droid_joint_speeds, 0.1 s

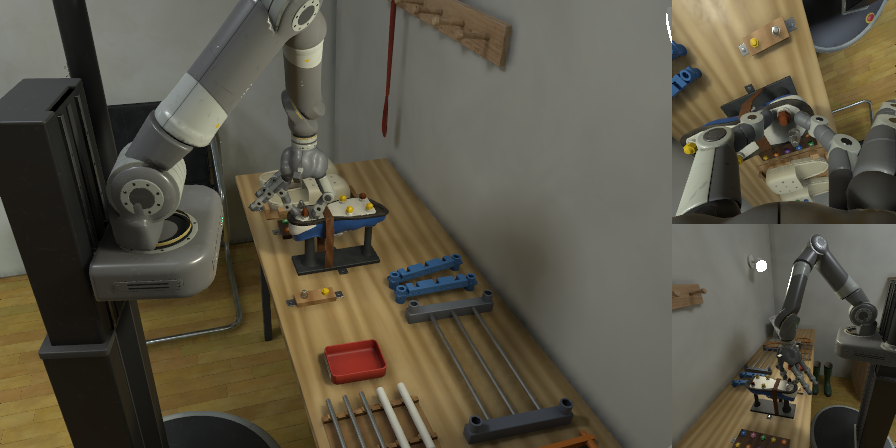R joints -2 36 54 126 -59 47 -89, 343 315 192, 0 0 -100, -97 26 0, 28, tips 0 -27 176, 30 123 159, 0 25 179, -30 125 157. Torso joints 825. Base. Camera 305 -911 937, 8 84 -54, 100 -8 2

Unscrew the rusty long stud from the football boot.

[-0.27, -0.16, -0.32, -0.02, 0.37, -0.16, 1.70, 0.83, 0.000, 0.017, -0.001, 0.000, 0.000, 0.000, 0.000, -0.026, -0.004, 0.000, 0.000, 0.000, 0.000, 0.000, 0.000, 0.00]
